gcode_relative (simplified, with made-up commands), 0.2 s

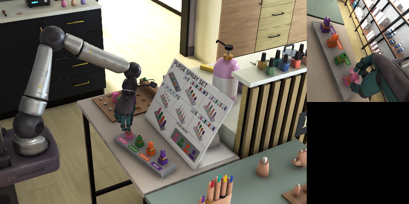R 455 -64 86, 0 1 -100, -67 -74 0, 27, tips 15 26 124, 24 68 125, 6 68 125, -10 41 62, -22 40 56. Base. Camera -84 -1344 1033, 39 76 -51, 89 -45 1

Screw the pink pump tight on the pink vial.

G91 G1 X0.3 Y-0.1 Z0.4 A0.0 B-0.4 C21.6 S27.2
M100 (ring) 0.1 0.0 1.0
M100 (little) -0.8 0.4 1.4
